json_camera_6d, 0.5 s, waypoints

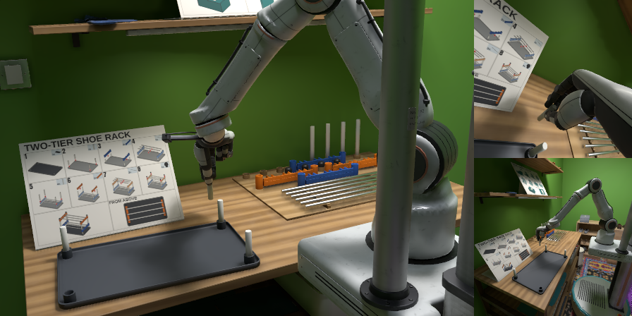R -82 51 1424, 4 84 54, -6 -54 84, 5, tips 21 50 176, 34 76 178, 9 78 178, -15 61 80, -32 59 72. Base. Camera 602, -4 -96 -29
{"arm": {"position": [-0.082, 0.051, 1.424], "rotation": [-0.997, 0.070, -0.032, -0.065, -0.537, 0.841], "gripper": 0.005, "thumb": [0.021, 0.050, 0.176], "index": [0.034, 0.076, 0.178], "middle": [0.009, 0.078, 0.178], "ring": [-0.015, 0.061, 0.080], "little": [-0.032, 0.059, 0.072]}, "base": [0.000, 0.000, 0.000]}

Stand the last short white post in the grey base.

{"arm": {"position": [-0.198, 0.107, 1.269], "rotation": [-0.985, 0.097, -0.139, -0.169, -0.511, 0.843], "gripper": 0.000, "thumb": [0.022, 0.060, 0.173], "index": [0.033, 0.072, 0.177], "middle": [0.009, 0.073, 0.176], "ring": [-0.014, 0.061, 0.080], "little": [-0.031, 0.059, 0.072]}, "base": [0.000, 0.000, 0.000]}
